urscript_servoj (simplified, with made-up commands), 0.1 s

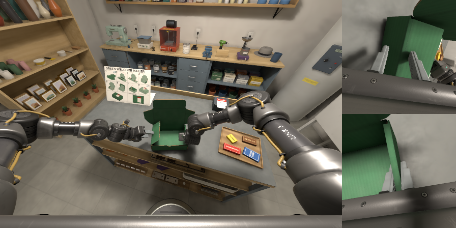R joints 80 12 -121 98 -52 -47 -10, 548 -98 32, 54 3 -84, 3 -100 -1, 9. L joints 75 44 -116 108 -8 -16 -36, 529 139 86, 40 -61 -68, 3 -74 68, 42. Torso joints 827. Base. Head 0 47. Camera 130 1 703, 68 0 -73, 0 -100 0
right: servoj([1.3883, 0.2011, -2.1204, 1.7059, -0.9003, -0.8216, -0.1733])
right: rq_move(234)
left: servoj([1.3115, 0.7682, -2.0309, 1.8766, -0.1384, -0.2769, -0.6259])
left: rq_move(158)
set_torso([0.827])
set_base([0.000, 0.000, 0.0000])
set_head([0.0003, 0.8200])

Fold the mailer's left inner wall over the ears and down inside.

right: servoj([1.3864, 0.1829, -2.1162, 1.6939, -0.9267, -0.8203, -0.1555])
right: rq_move(255)
left: servoj([1.3667, 0.6450, -2.0482, 1.8862, -0.3061, -0.4493, -0.5290])
left: rq_move(155)
set_base([0.000, 0.000, 0.0003])
